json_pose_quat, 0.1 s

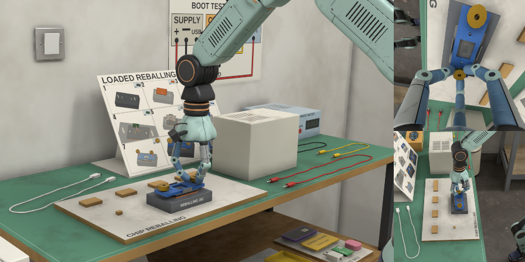R 523 -114 66, 0 0 -100, 82 -57 0, 21, tips 0 -19 146, 17 8 146, -15 11 146. Camera -38 959 445, 45 -87 -22, -88 -47 2
{"arm": {"position": [0.523, -0.114, 0.066], "rotation": [0.000, 0.886, 0.464, -0.001], "gripper": 0.021, "thumb": [0.000, -0.019, 0.146], "index": [0.017, 0.008, 0.146], "middle": [-0.015, 0.011, 0.146]}}

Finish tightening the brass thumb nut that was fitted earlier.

{"arm": {"rotation": [0.000, 0.958, 0.285, -0.001], "gripper": 0.006, "thumb": [0.000, -0.014, 0.144], "index": [0.009, 0.007, 0.143], "middle": [-0.010, 0.003, 0.142]}}
